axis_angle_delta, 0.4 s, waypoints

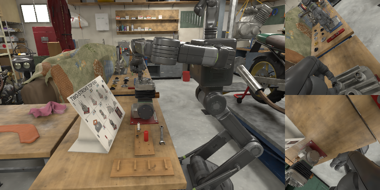R 412 -304 264, -26 97 0, 2 1 -100, 66, tips 15 6 124, 24 87 125, 6 88 126, -10 40 66, -21 39 59. L 414 4 256, 0 0 -100, -20 98 0, 1, tips 15 -35 124, 16 -58 125, 7 -45 63, -10 -43 56, -22 -42 51. Base. Camera 364 1035 499, 3 -94 -33, -100 -3 -2

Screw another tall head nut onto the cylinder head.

right position: 0.0 0.0 0.0; rotation: 0.37 0.88 0.30 0.1; gripper: 6.6; thumb: -0.1 -0.1 0.0; middle: 0.0 0.0 0.0; ring: 0.0 0.0 -0.1; little: 0.0 0.0 0.0
left position: -0.1 0.0 0.0; rotation: 0.00 0.00 -1.00 52.0; gripper: 0.0; thumb: 0.2 -1.3 -0.4; index: 0.2 1.5 -0.6; middle: 0.0 0.0 0.0; ring: 0.0 0.0 0.0; little: 0.1 0.0 0.0
base: 0.0 0.0 0.0
